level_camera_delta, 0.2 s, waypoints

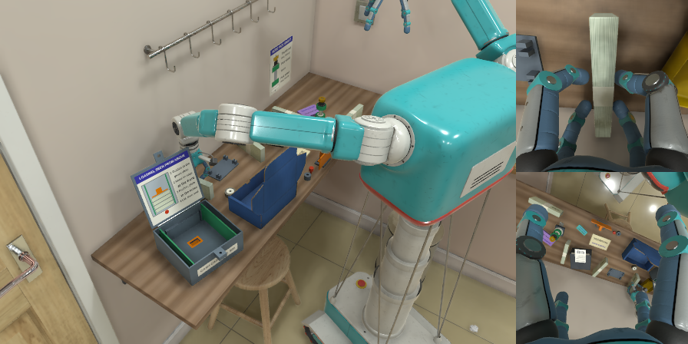R 353 476 1169, 0 100 0, -82 0 -57, 126, tips 0 -73 123, 72 0 123, 0 72 123, -72 0 123. L -214 951 1046, -1 100 0, 27 1 -96, 38, tips 0 25 123, 27 0 123, 0 -26 123, -26 0 124. Base. Camera 1011, 0 66 75, 100 0 0

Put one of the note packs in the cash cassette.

R500500500 L499502500500500500490t500494500i495500500m500506500r506500500 B500500500
